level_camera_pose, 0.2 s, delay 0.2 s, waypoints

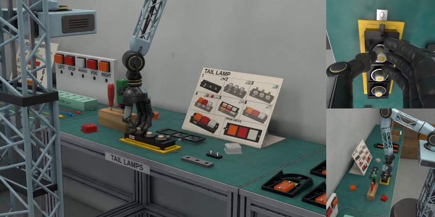R -109 604 2162, 4 100 3, 69 -5 72, 17, tips 0 -19 176, 30 14 177, 0 21 178, -30 14 177. Camera 669, 0 24 97, 100 0 0
R473651790504600503569495572017t500500500i500500500m500500500r500500500

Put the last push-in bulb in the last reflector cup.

R473652790504600504569495572003t500503500m500493498r500501500
